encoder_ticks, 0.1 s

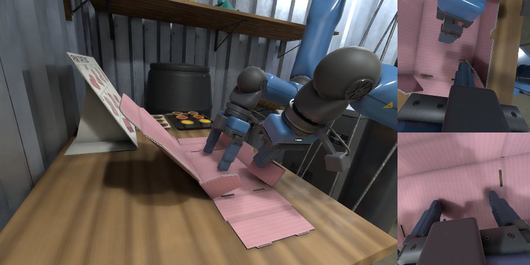R joints -30 5 96 -8 -81 21, 493 -13 839, 36 5 -93, 15 -99 0, 93. L joints -1 -6 112 30 -96 -77, 422 97 883, 14 -50 -86, -99 -13 -8, 0. Torso joints 718. Base. Camera 645 437 1068, -20 -92 -32, -98 19 7
1710,2105,3135,1961,1127,2284,93,2035,1982,3326,2389,956,1176,0,718,0,0,2048

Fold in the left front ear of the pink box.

1703,2108,3107,1945,1132,2286,94,2057,2047,3340,2297,872,1116,0,718,0,0,2048
